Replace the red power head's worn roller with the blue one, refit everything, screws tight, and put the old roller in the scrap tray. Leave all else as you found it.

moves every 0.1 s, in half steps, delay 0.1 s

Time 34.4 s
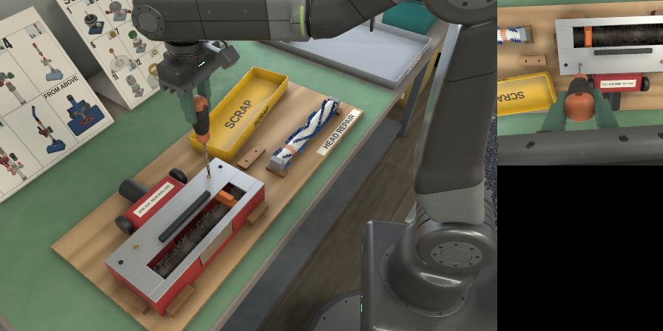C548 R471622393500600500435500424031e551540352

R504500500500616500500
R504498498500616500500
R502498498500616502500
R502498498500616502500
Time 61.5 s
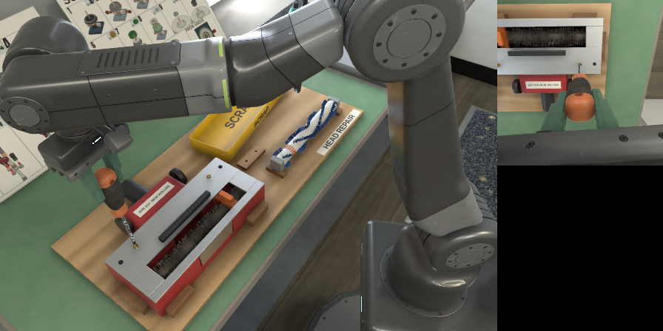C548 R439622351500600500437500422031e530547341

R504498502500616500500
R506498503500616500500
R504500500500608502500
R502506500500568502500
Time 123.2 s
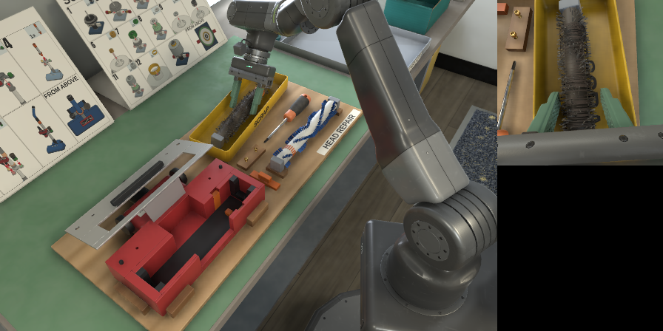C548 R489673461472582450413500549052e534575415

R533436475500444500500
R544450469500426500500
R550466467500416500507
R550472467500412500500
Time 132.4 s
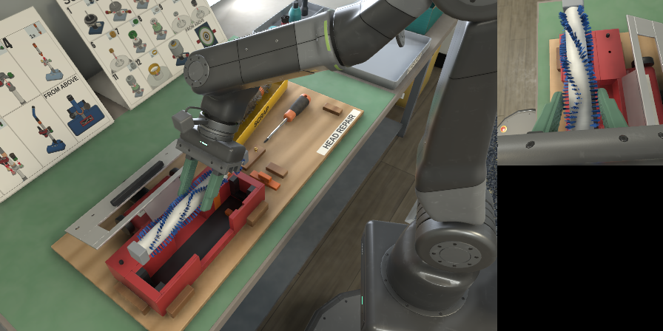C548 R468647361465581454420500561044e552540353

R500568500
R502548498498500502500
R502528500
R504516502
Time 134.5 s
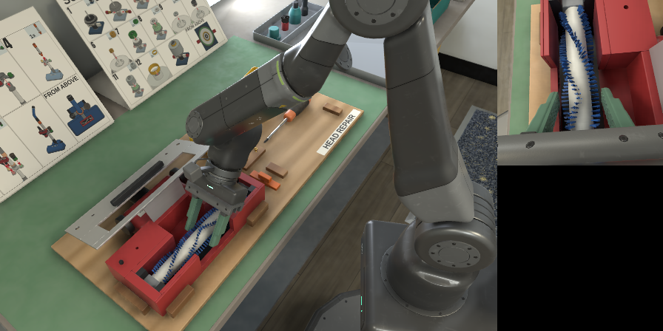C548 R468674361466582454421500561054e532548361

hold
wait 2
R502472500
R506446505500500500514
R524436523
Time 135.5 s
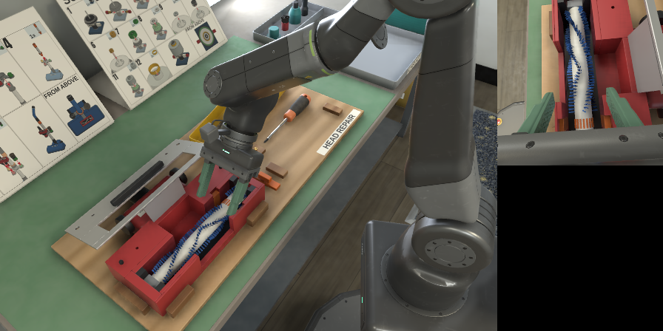C548 R478661374465582454421500561067e545542360

R578502593
R576510591
R571520584
R551530562
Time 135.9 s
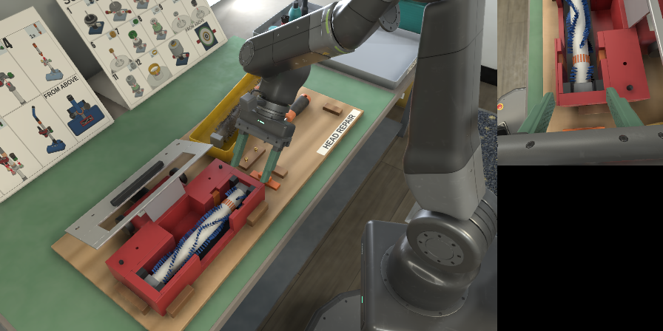C548 R494662394465582454421500561067e550543369

R530534536
R512524515
hold
hold
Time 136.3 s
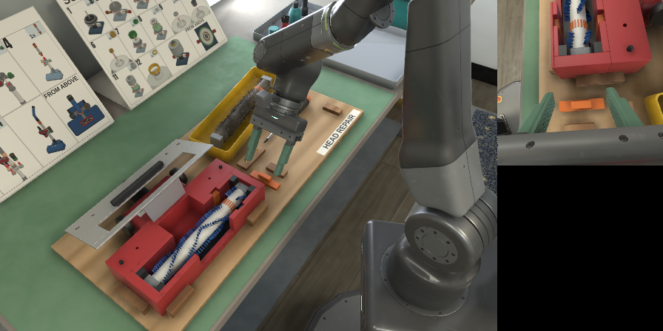C548 R500668401465582454421501561067e548546378

hold
hold
R502512498500500500476
R502526498
R502534498500498500500
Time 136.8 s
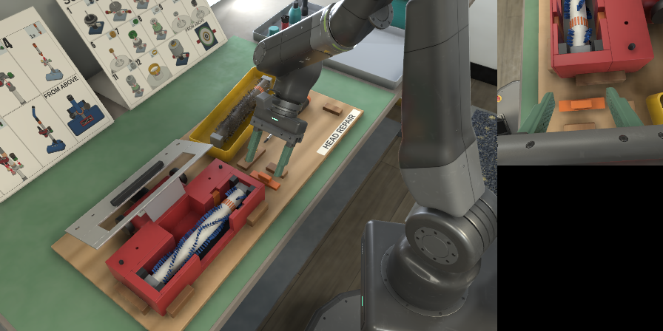C548 R500670401466582454420501561067e548546378

R500534498
R500530498
R500524498
R502512498
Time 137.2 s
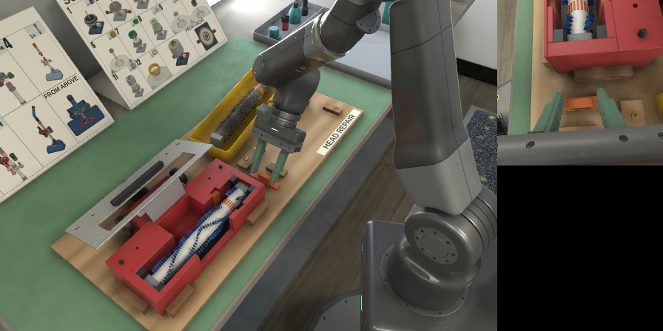C548 R500677401466582454420501560043e544549383

hold
hold
R500500498502500500460
R500500498502500500460
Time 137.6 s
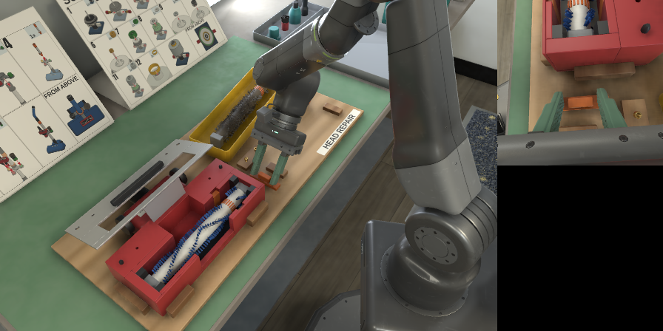C548 R500678401466582454420501560043e543550384

R500498498500500500460
hold
R502500498500500500463
hold
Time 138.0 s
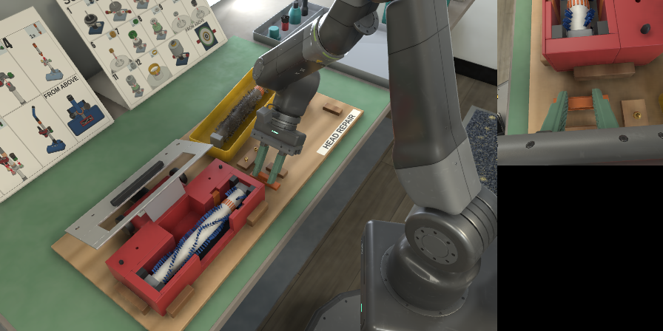C548 R500678401466582454420500560031e543550384

hold
R500500498
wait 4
R500482498
R500462498
R500436498
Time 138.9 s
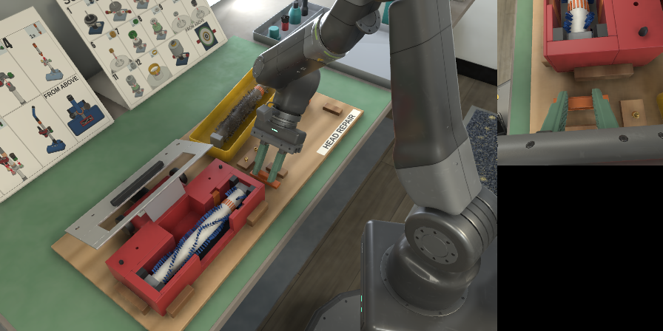C548 R500675401466582454420500560031e543549383

R498420496
R483424476
R463440454
R447466436
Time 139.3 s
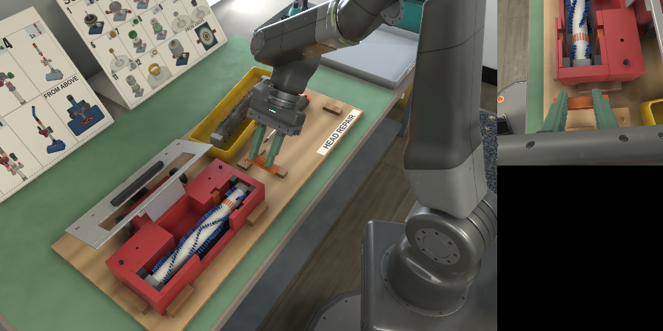C548 R498660398466582454420500560031e551543373

R438490427500502502500
R438500427
R447500436
R461500451
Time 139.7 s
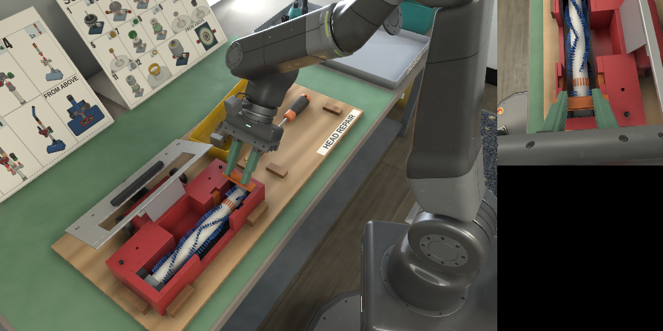C548 R485658383466582455420500560031e550541364

R475500469
R488500485
hold
hold
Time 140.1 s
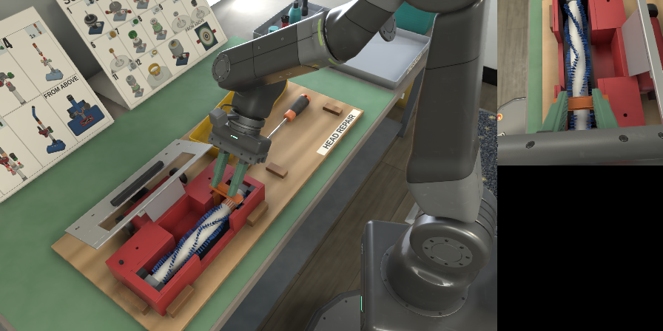C548 R480658377465582455420500561031e549541361

hold
R502506498492500497500
R500512498487500494500
R500514500485500494500
R500512498488500497500
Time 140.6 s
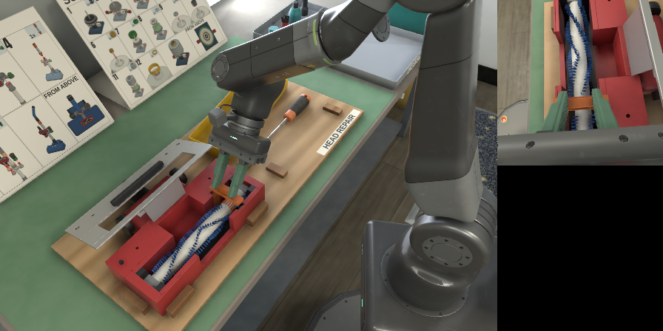C548 R480659377467580450421505561031e546543364

R500510498492500499500
R502508498
R504504502502500498500
R506504503504500496500
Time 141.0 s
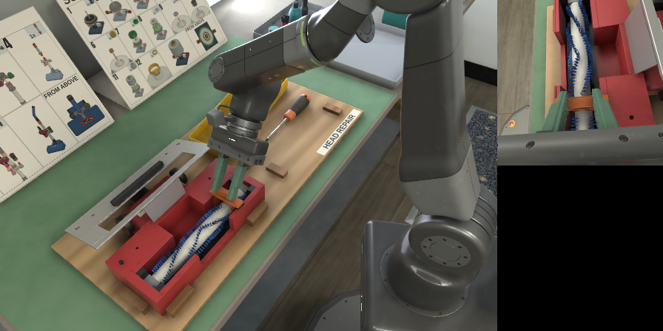C548 R479662377468577445421509560031e542545367

R502504502507500495500
R498502502511500495500
R498502500514500504500
R502502500511500509500
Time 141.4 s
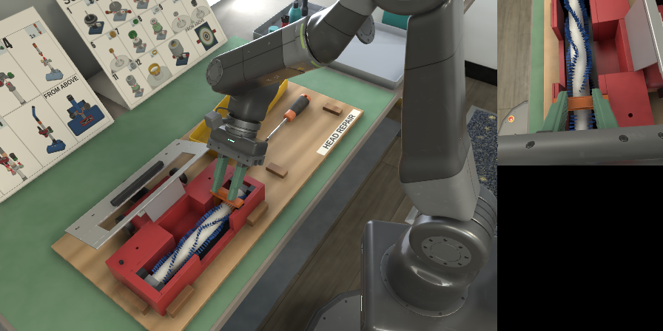C548 R479662378470581449421509560031e543544366

R502502500507500509500
R500500498503500506500
R498500498
R498500496
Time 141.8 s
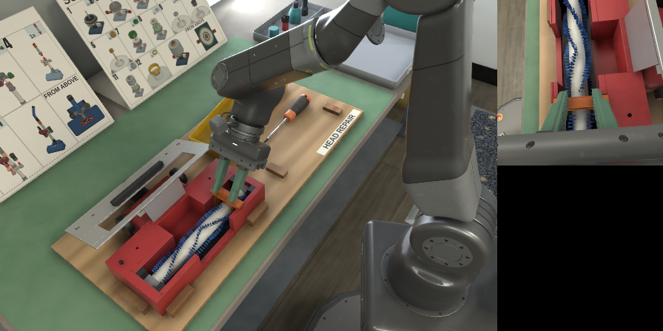C548 R480663377466582454420501561031e545543364

R500504498502500500500
R502508498
R502508498
R502506500
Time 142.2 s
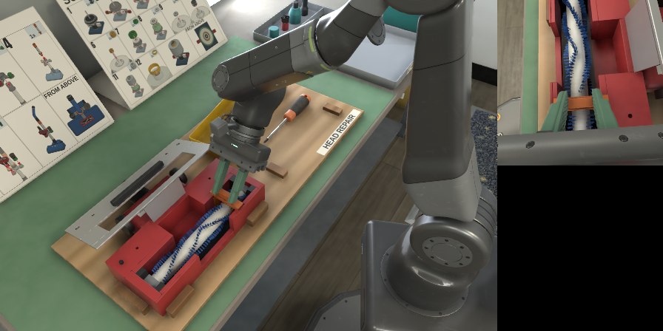C548 R479664377465582455420500561031e544543364

hold
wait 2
R500500498500500500510
hold
hold
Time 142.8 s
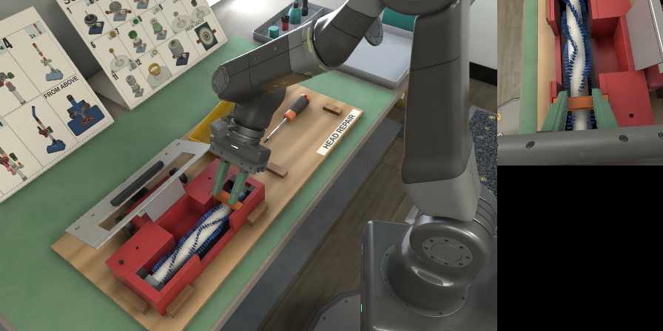C548 R480665377466582454420500561031e544544364

hold
R502500498
hold
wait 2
R498476500500500500487
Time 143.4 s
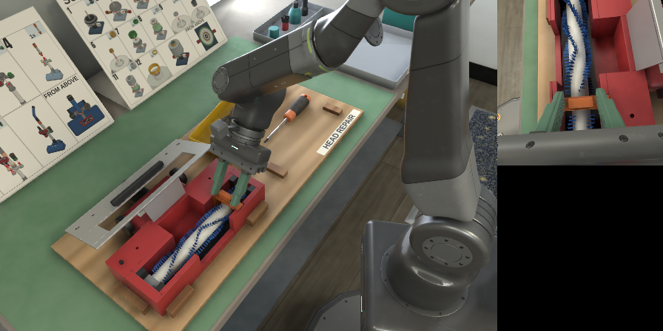C548 R480665377466582454420500561041e544544364

R488456503498500498500
R455450509495500493500
R420456515491500489500
R401464519489500487500
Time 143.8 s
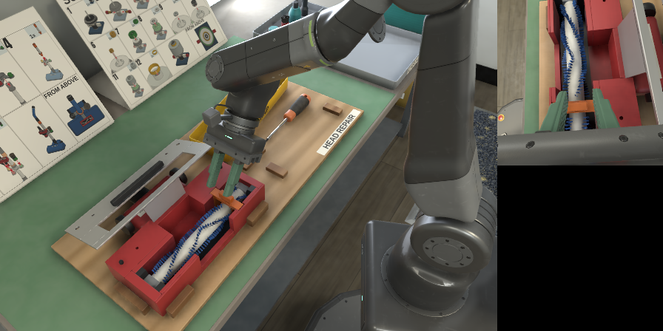C548 R475657378467582453421503561028e545543363

R399472519487500487500
R397482519488500485500
R395494521486500482500
R399506521484500480500
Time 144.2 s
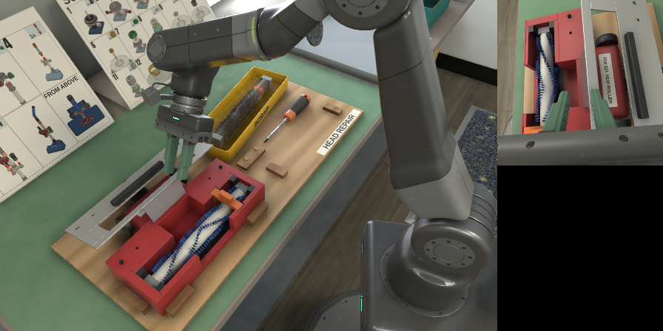C548 R450651383479581445422520559028e524554371

R405512518484500480500
R426510514487500487500
R451506509491502491500
R477500504
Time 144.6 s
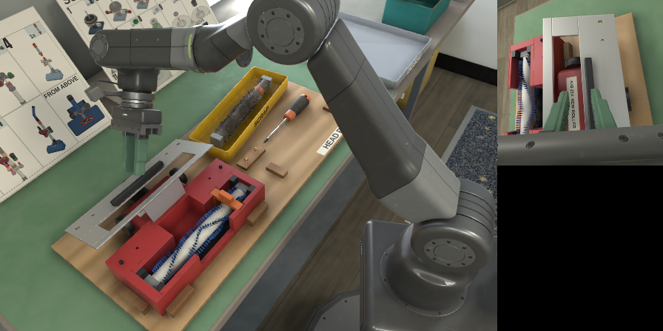C548 R433654387489577437425535556028e510567376

hold
hold
hold
R507518495
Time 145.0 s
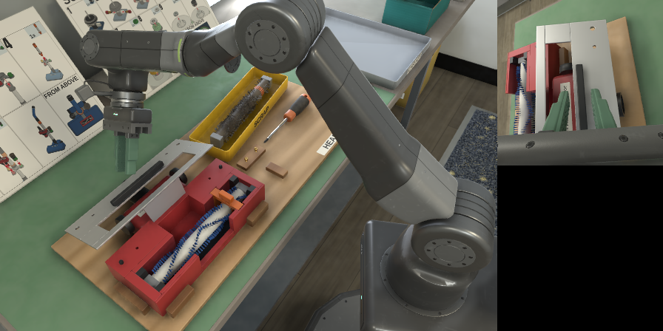C548 R430654388490576436427538556028e507570378

R513534489
R513536487
R511528491
R509516495
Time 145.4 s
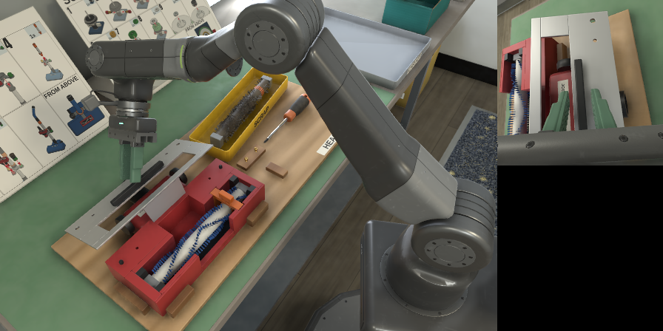C548 R431660386490576436426538556028e506570378

hold
R502498498
R502498498500500500472
hold
hold
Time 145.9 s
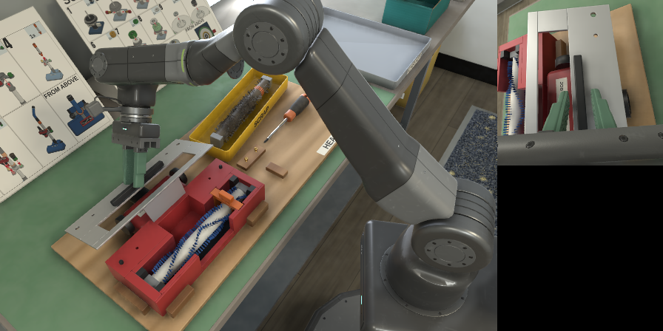C548 R432662386490576436427538556028e506570378

hold
hold
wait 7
R507482495502500502500
R515468488506500505500
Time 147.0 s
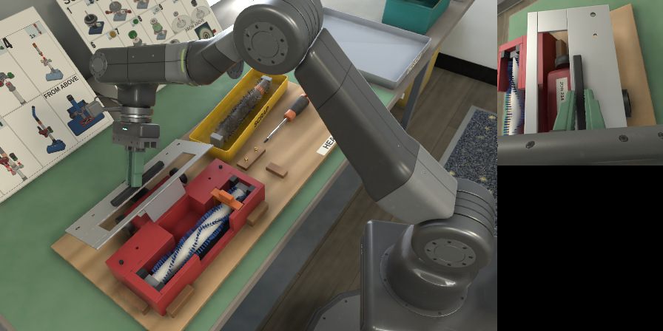C548 R432662386490576436427538556011e506571378

R537462472511500513500
R557466456516500522500
R573470444519500524500
R577476442519498524500
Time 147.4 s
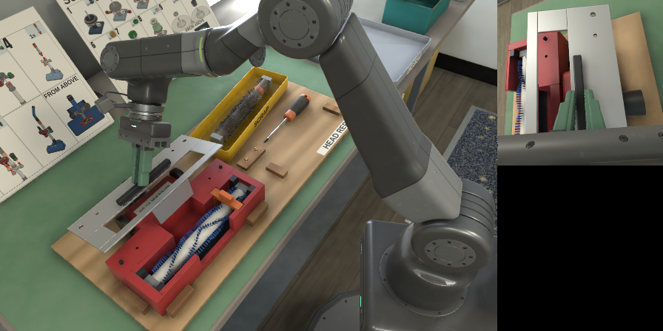C548 R439655380482579441424526559011e517559371

R575482444518498522500
R568486449514500518500
R550490463511500513500
R533494475505500507500
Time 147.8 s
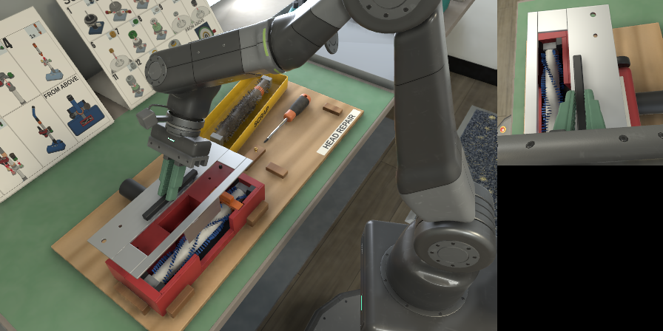C548 R455651368468582452421505561011e537545359

R517496488502500502500
hold
hold
hold
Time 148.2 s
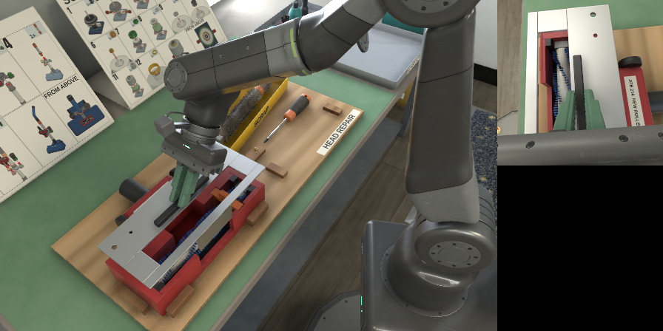C548 R460651365465582454421500561011e543543356

hold
R502520500
R502542500
R500550500
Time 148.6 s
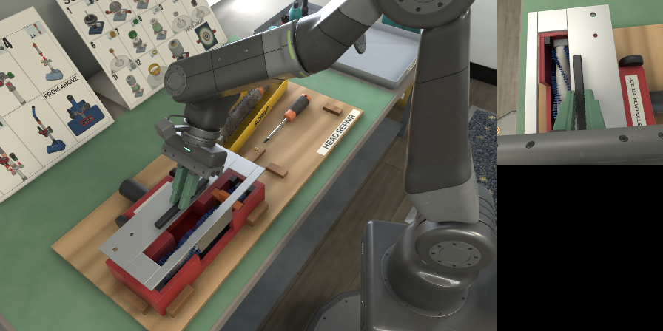C548 R460654365466582454421500561011e542543357

R502544500
R502532498
R502520498
R502508500
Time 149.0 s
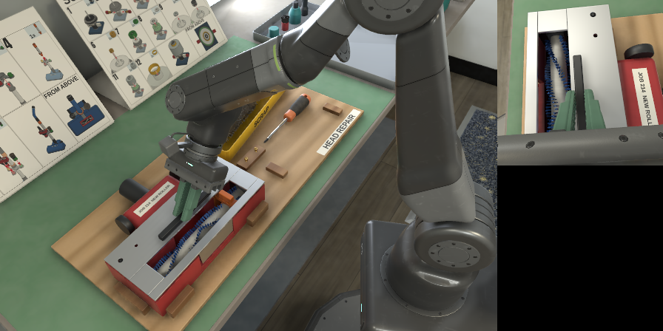C548 R459663365465582454421501561011e535546359

hold
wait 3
R502500498500500500515
hold
hold
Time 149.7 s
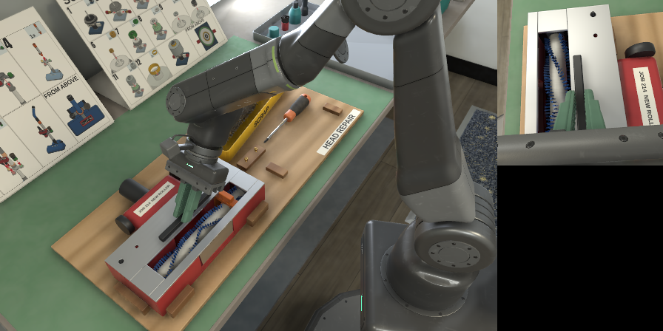C548 R459664365465582454421500561011e535546360

hold
hold
hold
R509478509502492498500
R518460522506480497493
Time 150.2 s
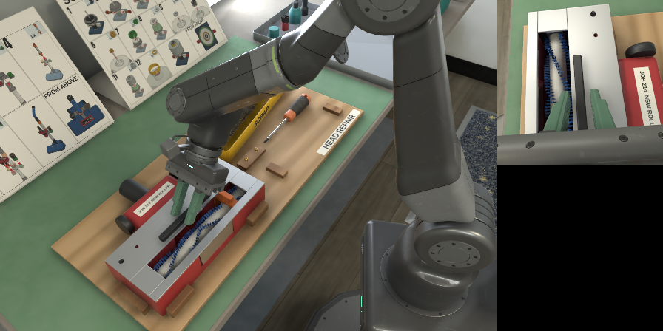C548 R459664365465582454421500561026e535546360

R542470555519452496500
R565492588529422495500
R573502607535408496500
R572504611536406500500
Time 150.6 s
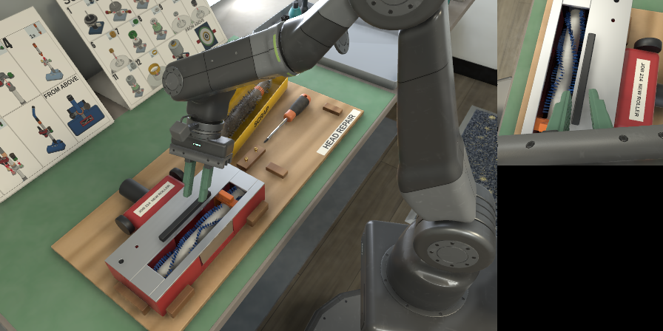C548 R468658376483588456405497530019e536546362

R570504610538406504500
R570510612538404506500
R563528606537404510500
R552546594533408514500
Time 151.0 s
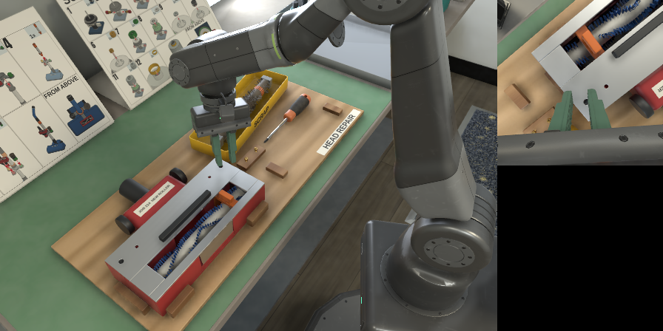C548 R482660401505597478409495459019e537547366

R539548569525426515500
R523540545517448512500
R512522521509472507500
hold
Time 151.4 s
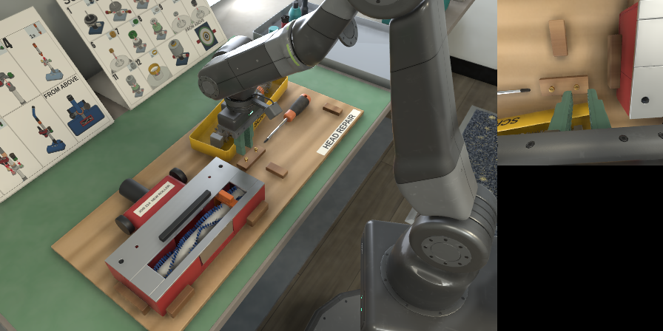C548 R491669417501600498444499417019e537547369

hold
hold
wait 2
R500502498
hold
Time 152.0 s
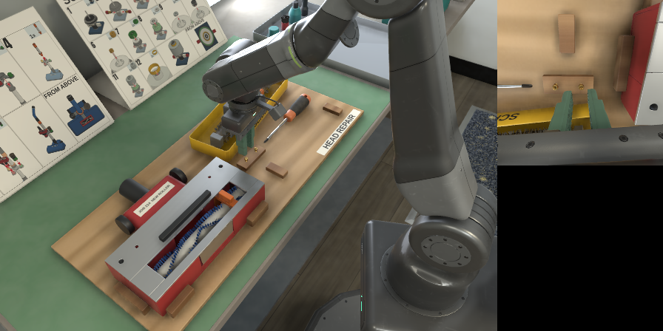C548 R491670418500600500447500415019e537547369

hold
R502498498
hold
R502500498
R500510498
R500522498
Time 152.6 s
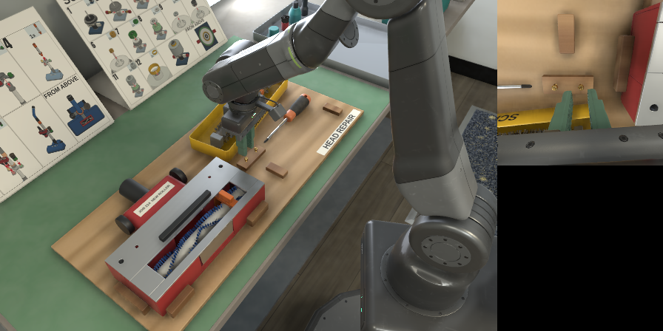C548 R491670418500600500447500415019e537547370

R500528498
R500526498
R500520498
R502516498
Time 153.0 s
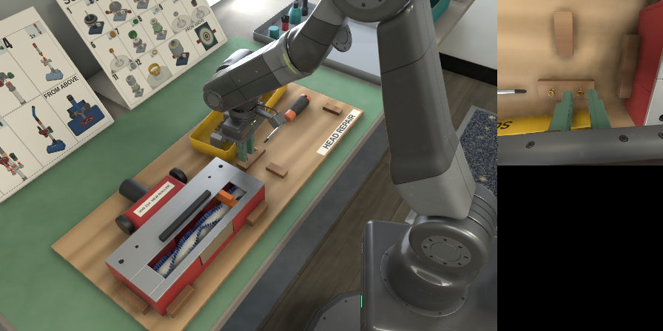C548 R491676417500600500447500415019e534549372

R502508498
hold
hold
R500498498500500500481
hold
